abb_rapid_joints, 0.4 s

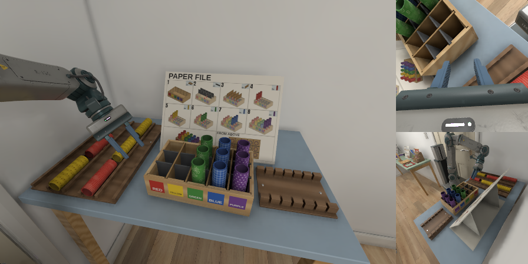R joints -45 5 -28 107 -33 85 -30, 435 -8 103, -5 -62 -79, -82 47 -31, 44. Torso joints 231. Camera 94 -320 427, 80 26 -54, 30 -95 -1
MoveAbsJ [-44.9,5.2,-28.2,106.7,-32.9,85.4,-30.5], vmax, fine, tool0;
g_MoveTo 43.8;
Set_torso [230.8];

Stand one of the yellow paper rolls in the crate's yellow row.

MoveAbsJ [-48.6,-7.0,-22.5,115.1,-19.4,76.1,0.9], vmax, fine, tool0;
